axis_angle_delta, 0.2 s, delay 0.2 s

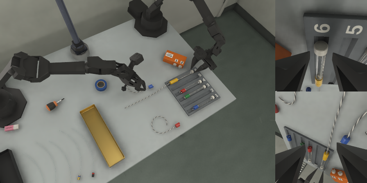R 417 102 939, 40 49 -77, -87 -5 -49, 39. L 471 430 857, -6 -50 -86, 99 -13 1, 28. Camera 738 -234 1812, -32 31 -89, 61 79 6

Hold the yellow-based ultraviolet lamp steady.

right rotation: -0.77 0.44 -0.45 0.1
left position: -0.1 0.0 -1.1; rotation: 0.13 -0.55 0.82 0.3
